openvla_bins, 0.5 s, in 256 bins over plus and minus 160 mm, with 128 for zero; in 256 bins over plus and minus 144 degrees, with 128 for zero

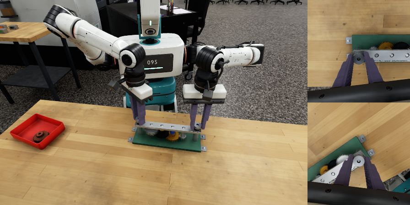R -57 63 688, 2 79 61, -61 -47 63, 29. L 163 84 655, 2 79 61, -100 0 4, 28. Base. Camera 568, -2 -79 -61

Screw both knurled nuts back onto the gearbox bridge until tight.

128 128 128 129 146 142 79 128 128 128 128 146 142 80 128 128 128
